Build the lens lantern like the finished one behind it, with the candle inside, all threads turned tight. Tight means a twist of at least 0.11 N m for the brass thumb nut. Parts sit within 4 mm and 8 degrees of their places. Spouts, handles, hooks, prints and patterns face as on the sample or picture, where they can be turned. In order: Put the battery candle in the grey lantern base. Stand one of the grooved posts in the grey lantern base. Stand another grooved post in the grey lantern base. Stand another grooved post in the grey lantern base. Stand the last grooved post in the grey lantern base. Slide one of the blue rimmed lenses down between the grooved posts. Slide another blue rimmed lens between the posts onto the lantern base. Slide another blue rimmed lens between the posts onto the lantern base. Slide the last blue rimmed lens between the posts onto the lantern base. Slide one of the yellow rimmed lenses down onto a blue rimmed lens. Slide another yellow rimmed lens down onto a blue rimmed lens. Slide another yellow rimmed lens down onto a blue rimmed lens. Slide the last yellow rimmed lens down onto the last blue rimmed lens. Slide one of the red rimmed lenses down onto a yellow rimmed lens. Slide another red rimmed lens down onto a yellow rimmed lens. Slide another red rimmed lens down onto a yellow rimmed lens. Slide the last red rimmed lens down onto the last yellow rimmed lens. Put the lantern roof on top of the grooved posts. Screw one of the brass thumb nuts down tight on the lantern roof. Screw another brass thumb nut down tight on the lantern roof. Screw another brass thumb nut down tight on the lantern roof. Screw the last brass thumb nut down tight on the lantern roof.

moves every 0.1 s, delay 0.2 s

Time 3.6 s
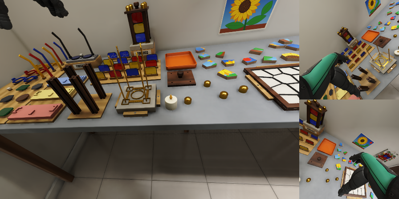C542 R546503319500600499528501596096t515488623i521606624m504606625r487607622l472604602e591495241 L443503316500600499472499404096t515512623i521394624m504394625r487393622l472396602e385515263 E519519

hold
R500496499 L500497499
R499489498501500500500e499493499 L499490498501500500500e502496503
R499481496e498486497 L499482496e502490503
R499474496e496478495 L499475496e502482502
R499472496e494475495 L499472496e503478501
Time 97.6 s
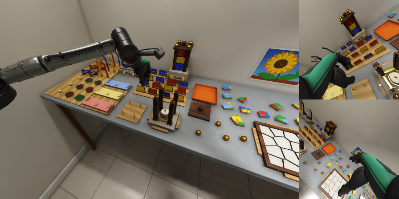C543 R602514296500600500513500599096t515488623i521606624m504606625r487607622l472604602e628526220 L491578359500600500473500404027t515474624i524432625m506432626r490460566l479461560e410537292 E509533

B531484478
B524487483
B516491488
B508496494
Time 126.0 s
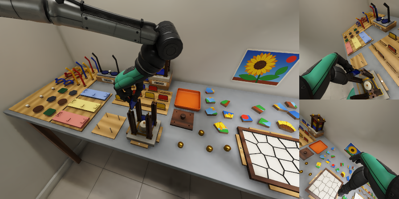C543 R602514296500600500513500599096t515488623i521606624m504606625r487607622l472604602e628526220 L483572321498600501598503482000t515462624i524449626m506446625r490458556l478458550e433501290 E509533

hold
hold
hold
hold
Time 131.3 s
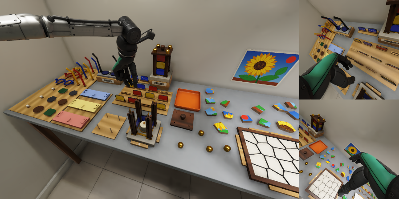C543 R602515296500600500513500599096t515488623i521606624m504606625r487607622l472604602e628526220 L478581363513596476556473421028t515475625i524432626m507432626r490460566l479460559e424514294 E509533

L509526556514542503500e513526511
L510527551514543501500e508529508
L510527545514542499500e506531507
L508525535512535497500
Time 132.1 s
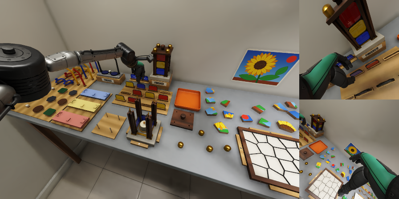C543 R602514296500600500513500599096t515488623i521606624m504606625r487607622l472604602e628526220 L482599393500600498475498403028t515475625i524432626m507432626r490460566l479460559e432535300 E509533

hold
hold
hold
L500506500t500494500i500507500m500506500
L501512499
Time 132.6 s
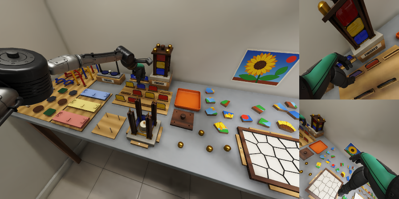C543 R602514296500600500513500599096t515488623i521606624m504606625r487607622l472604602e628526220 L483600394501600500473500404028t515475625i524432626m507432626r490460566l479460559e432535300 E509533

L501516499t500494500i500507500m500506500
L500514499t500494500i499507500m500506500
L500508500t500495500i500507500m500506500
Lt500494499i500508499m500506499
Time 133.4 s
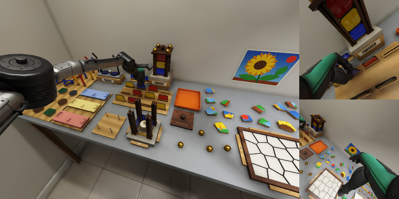C543 R602514296500600500513500599096t515488623i521606624m504606625r487607622l472604602e628526220 L483606394501600500474500404001t515463625i524447626m507447625r490460566l479460559e433538300 E509533

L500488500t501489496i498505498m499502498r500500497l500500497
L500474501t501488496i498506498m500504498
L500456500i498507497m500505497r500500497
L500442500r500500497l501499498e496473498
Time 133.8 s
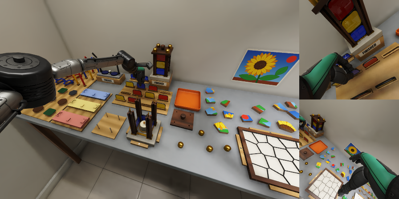C543 R602514296500600500513500599096t515488623i521606624m504606625r487607622l472604602e628526220 L483602394501600500473500404000t515462624i524447626m506446625r490460563l479460557e432536300 E509533

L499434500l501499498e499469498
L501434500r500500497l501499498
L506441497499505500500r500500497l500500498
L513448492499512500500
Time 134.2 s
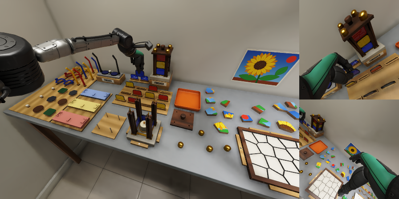C543 R602514296500600500513500599096t515488623i521606624m504606625r487607622l472604602e628526220 L483574394501600500473500404000t515458623i523450625m506449623r491460560l479459554e430525299 E509533

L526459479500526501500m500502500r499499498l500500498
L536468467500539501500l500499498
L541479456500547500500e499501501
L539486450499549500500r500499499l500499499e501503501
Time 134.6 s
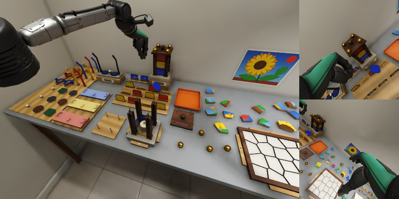C543 R602514296500600500513500599096t515488623i521606624m504606625r487607622l472604602e628526220 L492560386500600499443500418000t515458623i523450625m506449624r490460558l479459552e431521298 E509533

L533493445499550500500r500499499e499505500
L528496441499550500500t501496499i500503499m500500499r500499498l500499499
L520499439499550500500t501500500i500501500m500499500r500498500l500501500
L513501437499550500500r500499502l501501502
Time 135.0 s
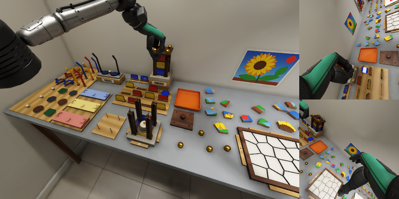C543 R602515296500600500513500599096t515488623i521606624m504606625r487607622l472604602e628526220 L508555362500600500402500482000t515458623i524450625m506449624r490458556l478458551e431523298 E509533

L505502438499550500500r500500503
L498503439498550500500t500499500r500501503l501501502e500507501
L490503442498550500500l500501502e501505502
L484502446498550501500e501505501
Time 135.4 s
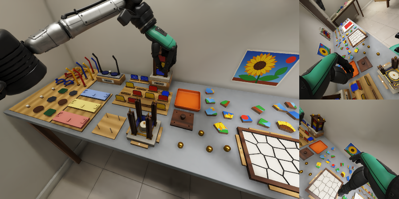C543 R602515296500600500513500599096t515488623i521606624m504606625r487607622l472604602e628526220 L510555340500600501409500542000t515459623i523450625m506448624r490458559l479459553e430527299 E509533

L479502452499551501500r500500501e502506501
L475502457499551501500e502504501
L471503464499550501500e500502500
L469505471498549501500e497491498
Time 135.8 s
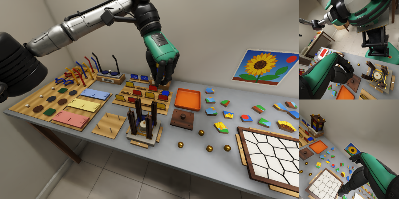C543 R602514296500600500513500599096t515488623i521606624m504606625r487607622l472604602e628526220 L501556319501600501466500594000t515459624i523450625m506448624r490459560l478460555e430529299 E509533

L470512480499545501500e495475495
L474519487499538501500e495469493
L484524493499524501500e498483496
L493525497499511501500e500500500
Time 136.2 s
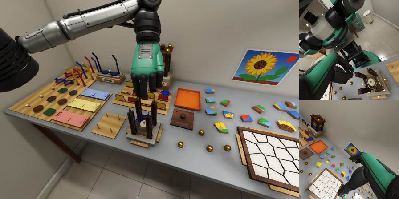C543 R602514296500600500513500599096t515488623i521606624m504606625r487607622l472604602e628526220 L490561311501600500523500597000t515459624i523450625m506448624r490459560l478460555e428521297 E509533

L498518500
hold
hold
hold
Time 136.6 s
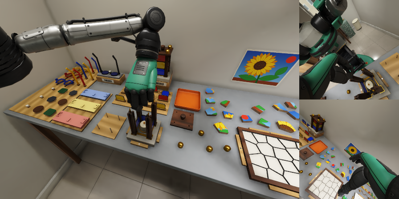C543 R602514296500600500513500599096t515488623i521606624m504606625r487607622l472604602e628526220 L489567311500600499528501596000t515459624i523450625m506448624r490459560l478460555e427522297 E509533

hold
Lt501500500i500499501
Lt500511503i503485504m499506493
Lt500527504i498465503m499513476r500500502l501500501
Lt500540501i495459500m499510460r500502503l500500502
Lt500538498i492465496m501501462r500502504
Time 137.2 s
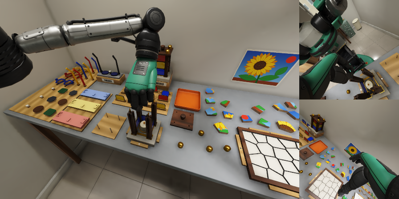C543 R602514296500600500513500599096t515488623i521606624m504606625r487607622l472604602e628526220 L489567311500600499528501596004t515465625i525440628m505452619r490459560l478460555e427522297 E509533

Lt500528496i494478496m501497478l500500502
Li496486496m501498493r500500502
Lm500499497l500500502
Lr500499501
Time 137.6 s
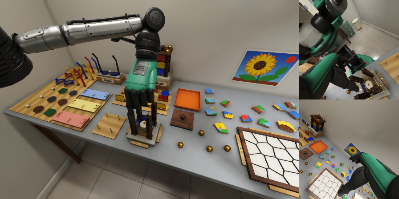C543 R602514296500600500513500599096t515488623i521606624m504606625r487607622l472604602e628526220 L489567311500600499528501596065t515508624i517400626m506458577r490461565l478460557e427522297 E509533

hold
hold
L501491501500498500500t500490501i499505501l501501501
L504485505500494499500t500485501i499511501
L512491514500484496500t500485498i500511501
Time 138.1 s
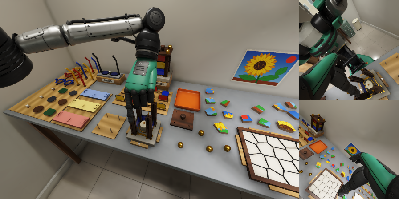C543 R602514296500600500513500599096t515488623i521606624m504606625r487607622l472604602e628526220 L489567311500600499528501596071t515511623i516395624m506457575r490460566l478460559e427521297 E509533

L521506525499474493500t500488492i500512495e504505502
L527518536499466491500t500488485i500513488e506511504
L530524544501461490500t500492490i500511490e504515504
L529526548503460490500t500497501i500505498m500500499r500500499l500500499e503517504
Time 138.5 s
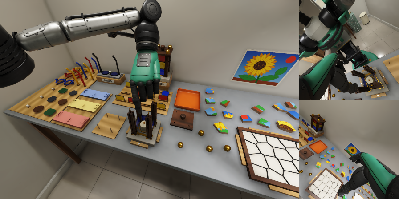C543 R602514296500600500513500599096t515488623i521606624m504606625r487607622l472604602e628526220 L497566320508600499496501600039t515489616i515415620m506457575r490460566l479461560e430523298 E509533

L528526550504462490500t499501499i500500496m500499500r499500500l500500501e504516503
L525524551506463490500t499500497l500500501e504515504
L523524553507464491500t500500495r500500501e504514503
L520524555507465493500i500501497e507512502
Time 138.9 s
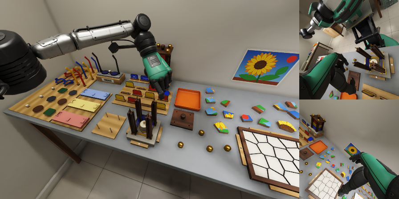C543 R602514296500600500513500599096t515488623i521606624m504606625r487607622l472604602e628526220 L509576340518598510445501584034t515487612i515419612m506456574r490460566l479461560e432529299 E509533

L518524555508466494500t501500498
L515525553508469494500l500500499
L512530548508472495500
L508535540507477497500
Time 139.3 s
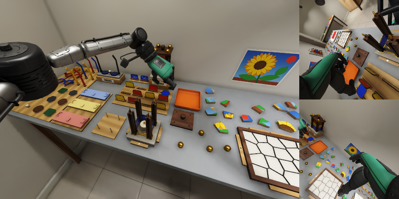C543 R602514296500600500513500599096t515488623i521606624m504606625r487607622l472604602e628526220 L515585360517595525416501554033t515486609i515420610m506456575r490460566l479461560e436535300 E509533

L506539531506483498500e514517500
L503537519504490499500
L501531508503495500500
L500518502
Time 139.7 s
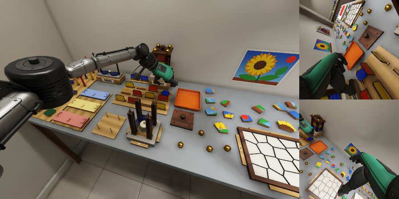C543 R602514296500600500513500599096t515488623i521606624m504606625r487607622l472604602e628526220 L518599376512592536404502528033t516486608i515420609m506456575r490460566l478461559e443542301 E509533

hold
hold
hold
hold
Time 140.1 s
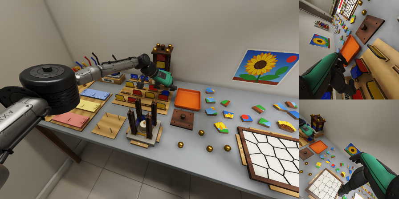C543 R602514296500600500513500599096t515488623i521606624m504606625r487607622l472604602e628526220 L518605377511592538403501525033t516486608i515420609m506456575r490460566l478461559e443544301 E509533

L501506501500500499500
L501512501
L502516501
L502514501
L502513501
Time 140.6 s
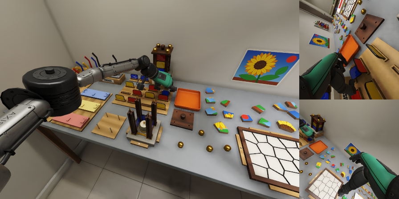C543 R602514296500600500513500599096t515488623i521606624m504606625r487607622l472604602e628526220 L518608377512592538403502525033t516486608i515420609m506456575r490460566l478461559e445547301 E509533

L500511500501499500500
L500510500
L499508500
L500505500
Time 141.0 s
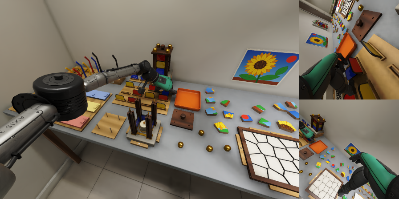C543 R602514296500600500513500599096t515488623i521606624m504606625r487607622l472604602e628526220 L519614378511591539403502524033t516486608i515420609m506456575r490460566l478461559e446550300 E509533

hold
hold
hold
Lt501497498i501503498
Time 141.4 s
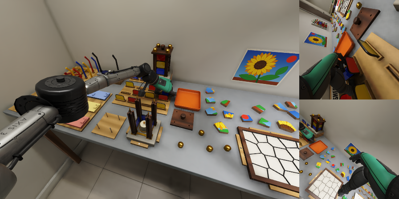C543 R602514296500600500513500599096t515488623i521606624m504606625r487607622l472604602e628526220 L519615378511591539403502524033t516486608i515420609m506456575r490460566l478461559e447551300 E509533

Lt501495498i501505498
hold
Lt500495500i500505500
Lt500496500i500504500
hold
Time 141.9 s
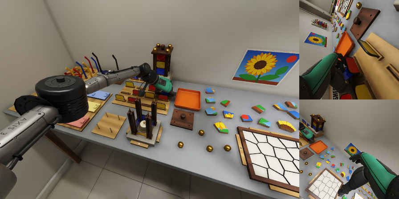C543 R602514296500600500513500599096t515488623i521606624m504606625r487607622l472604602e628526220 L519615378511591539403502524025t516481607i516426608m506456575r490460566l478461559e447551300 E509533

Lt500500499i500502499m500501499r500500499
Lt500498499i501503499m500500497r500500497l501500497
hold
Lt500496499i500504499m500500497r500500497
Lm500500497r500500497l500500498
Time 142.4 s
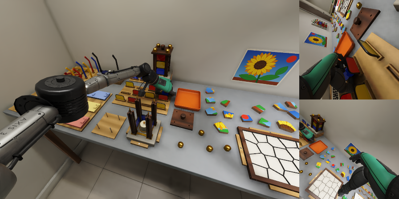C543 R602514296500600500513500599096t515488623i521606624m504606625r487607622l472604602e628526220 L519615378511591539403502524023t516480606i517428607m506456572r490460564l479461557e447551300 E509533

Lm501500497r500500497l500500498
Li501505499m501500497r500500497l500499498
Lm500500497r500500497l501499498
hold
Lm500500497r500499498l500499498
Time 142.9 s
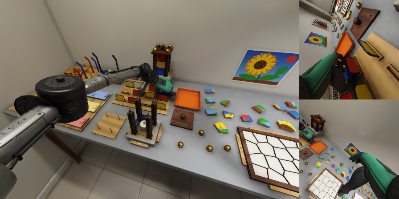C543 R602514296500600500513500599096t515488623i521606624m504606625r487607622l472604602e628526220 L519615378511591539403502524023t516480607i517428608m507456567r490460560l479460554e447551300 E509533

hold
hold
L500497500m500499499r499498499
L500494500
L500490500
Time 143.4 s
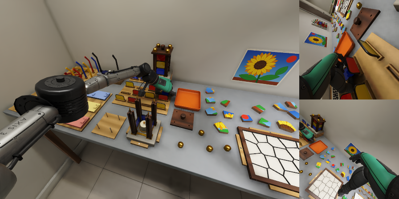C543 R602514296500600500513500599096t515488623i521606624m504606625r487607622l472604602e628526220 L519615378511591539403502524023t516480607i517428608m507456565r490459558l479459552e447551300 E509533

L500489499
L500487499
L500485500e497490501
L500484500e498489502
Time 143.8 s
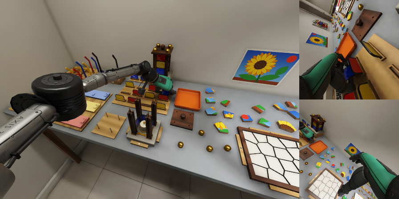C543 R602514296500600500513500599096t515488623i521606624m504606625r487607622l472604602e628526220 L519611378511591539403502524023t516480607i517428608m506455564r490457557l478459552e445548300 E509533

L500485500e497490501
L499485500e497492501
L500486500e497492501
L500490500
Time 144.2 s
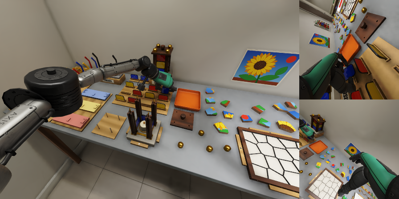C543 R602514296500600500513500599096t515488623i521606624m504606625r487607622l472604602e628526220 L519605378511591539403501525023t516480607i517428608m506455564r490457557l478459552e444545301 E509533

L500497500
hold
L500499500
hold
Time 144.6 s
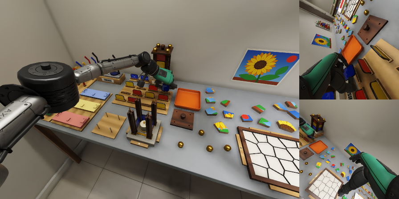C543 R602514296500600500513500599096t515488623i521606624m504606625r487607622l472604602e628526220 L519602378511591539403501524023t516480607i517428608m506455564r490457557l478459552e444543301 E509533

hold
hold
L501489499
L503479496499497500500t501496499
L510477488498491500500
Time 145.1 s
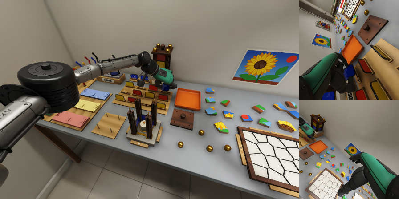C543 R602514296500600500513500599096t515488623i521606624m504606625r487607622l472604602e628526220 L519600377511591539403502524023t516480607i517428608m506455564r490457557l478459552e443542301 E509533

L518485477496484500500
L525494467495477500500e497461498
L528502461494473499500e511447494
L527506457493471498500e530435488
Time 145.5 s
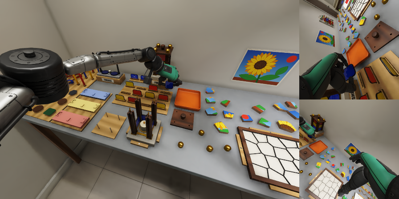C543 R602514296500600500513500599096t515488623i521606624m504606625r487607622l472604602e628526220 L526595368501594535400501499023t517480607i517428608m506455564r490457557l478459552e440531301 E509533

L523506458492471498500
L515506464493474498500
L509504471494478498500e548458472
L506504475495481499500e531477480
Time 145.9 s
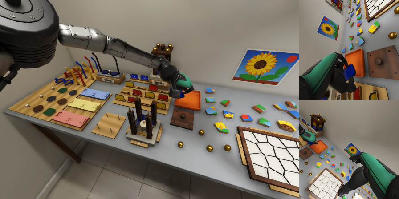C543 R602514296500600500513500599096t515488623i521606624m504606625r487607622l472604602e628526220 L534598352491596526407502462023t517480607i517428608m506455564r490457557l478459552e457506293 E509533

L508504474495481499500e524486484
L508507469495479498500e518489486
L508506465495476497500e508494493
L508507459495473496500e498502502
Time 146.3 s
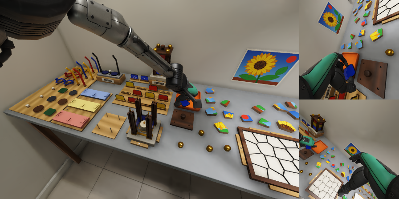C543 R602514296500600500513500599096t515488623i521606624m504606625r487607622l472604602e628526220 L537600343488597518419501442023t517480607i517428608m506455564r490457557l478459552e468498286 E509533

L507507455495471495500e492509509
L505507452495471494500e493515512
L503506452496472494500e495521514
L502507451497473495500e498525514
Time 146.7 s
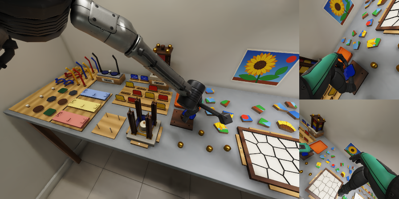C543 R602514296500600500513500599096t515488623i521606624m504606625r487607622l472604602e628526220 L540603325490599508447501415023t517480607i517428608m506455564r490457557l478459552e467501289 E509533

L501507451497474495500e502531514
L500507451498475495500e505536514
L499506452498476495500e507541512
L499509460499480496500e509541509
